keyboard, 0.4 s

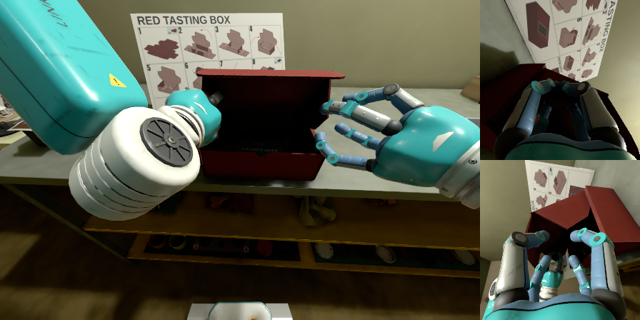R 144 119 216, -45 14 88, -53 75 -38, 47, tips 0 -31 123, 30 0 123, 0 30 123, -30 0 123. L -65 137 299, 6 22 97, -62 -75 21, 2, tips 0 7 123, 7 0 121, 0 -8 123, -8 0 121. Base. Head 0 43. Camera 270, 0 68 73, 100 0 0

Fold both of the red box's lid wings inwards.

R> d6 r1 w3 q5 L> w3 q3 x2 index 0 1 0 middle 0 0 1 ring 0 1 0
